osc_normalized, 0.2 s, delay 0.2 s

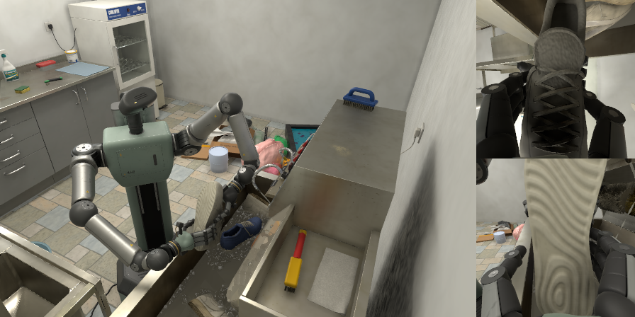R 509 199 340, -56 83 -6, 81 56 16, 99, tips 0 -59 145, 23 58 147, 0 57 147, -23 58 147. L 494 237 378, 46 -81 -37, 89 44 14, 67, tips 0 41 145, 23 -41 146, 0 -43 147, -23 -49 147. Camera 1465 24 1298, -79 27 -54, 31 95 1

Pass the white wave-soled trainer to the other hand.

[0.125, -0.185, 0.014, 0.000, 0.000, 0.000, -0.98, 0.000, -0.032, 0.003, 0.000, -0.056, 0.037, 0.000, 0.035, 0.001, 0.000, 0.032, 0.001, 0.000, 0.000, 0.000, 0.000, 0.000, 0.000, 0.18, 0.000, 0.000, 0.000, 0.000, 0.000, 0.000, 0.000, 0.000, 0.000, 0.000, 0.000, 0.000]
